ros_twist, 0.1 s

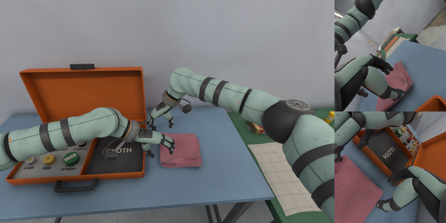R 588 -18 62, 0 -18 -98, 2 98 -18, 49, tips 12 8 104, 18 70 105, 3 71 105. L 470 -10 64, 1 -32 -95, 0 95 -32, 51, tips 13 -7 105, 18 -71 105, 4 -70 106. Base. Camera 165 -5 493, 77 -6 -64, -6 -100 1

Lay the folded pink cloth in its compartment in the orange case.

right_twist: {linear: {x: -0.001, y: -0.023, z: 0.073}, angular: {x: 0.17, y: -0.01, z: -0.18}}
right_gripper: {position: 0.050}
right_thumb: {thumb_x: 0.000, thumb_y: 0.000, thumb_z: 0.000}
right_index: {index_x: 0.000, index_y: 0.000, index_z: 0.000}
right_middle: {middle_x: 0.000, middle_y: 0.000, middle_z: 0.000}
left_twist: {linear: {x: -0.002, y: 0.027, z: 0.066}, angular: {x: 0.53, y: 0.00, z: 0.01}}
left_gripper: {position: 0.050}
left_thumb: {thumb_x: 0.000, thumb_y: 0.000, thumb_z: 0.000}
left_index: {index_x: 0.000, index_y: 0.000, index_z: 0.000}
left_middle: {middle_x: 0.000, middle_y: 0.000, middle_z: 0.000}
cmd_vel: {linear: {x: 0.000, y: 0.000}, angular: {z: 0.00}}
